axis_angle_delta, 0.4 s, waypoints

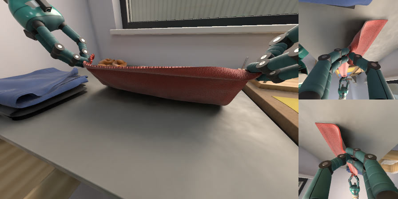R 403 -121 932, 25 52 -82, -97 13 -21, 0, tips 0 -1 143, 12 1 145, -12 -1 144. L 428 275 928, 16 -54 -83, 98 -2 20, 0, tips 0 9 146, 12 -6 146, -12 -6 147. Base. Head 14 32. Camera 188 22 978, 83 21 -52, 25 -97 0

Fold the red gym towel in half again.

right position: -1.3 0.0 -0.6; rotation: -0.92 0.38 -0.13 0.2; thumb: 0.0 2.5 -1.8; index: 0.0 -2.2 -1.3; middle: 0.0 -1.7 -1.0
left position: -1.3 0.1 -0.6; rotation: 0.77 0.63 -0.06 0.2; thumb: 0.0 -3.2 -2.1; index: 0.0 2.4 -1.3; middle: 0.0 2.5 -1.4
base: 0.0 0.0 0.0
head: 0.1 -0.1
